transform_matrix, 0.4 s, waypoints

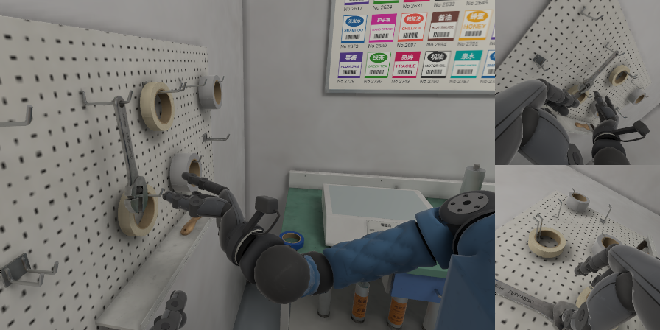R 552 -128 556, 98 4 21, 5 -100 -5, 22, tips 17 30 124, 29 101 125, 6 36 74, -18 102 121. L 389 104 542, -18 -98 -12, -98 18 -3, 96, tips 17 13 122, 29 -106 123, 6 -107 125, -18 -107 121. Camera 334 275 762, 22 -92 -33, -97 -23 -1
right matrix: -0.207 0.052 0.977 0.552 -0.061 -0.997 0.040 -0.128 0.976 -0.051 0.210 0.556; gripper: 0.022; thumb: 0.017 0.030 0.124; index: 0.029 0.101 0.125; middle: 0.006 0.036 0.074; ring: -0.018 0.102 0.121
left matrix: -0.056 -0.982 -0.179 0.389 -0.116 0.184 -0.976 0.104 0.992 -0.034 -0.125 0.542; gripper: 0.096; thumb: 0.017 0.013 0.122; index: 0.029 -0.106 0.123; middle: 0.006 -0.107 0.125; ring: -0.018 -0.107 0.121

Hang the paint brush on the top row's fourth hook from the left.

right gripper: 0.000; thumb: 0.023 0.065 0.110; index: 0.029 0.106 0.123; middle: 0.006 0.041 0.088; ring: -0.016 0.080 0.123
left matrix: -0.058 -0.982 -0.178 0.389 -0.117 0.184 -0.976 0.104 0.991 -0.035 -0.126 0.542
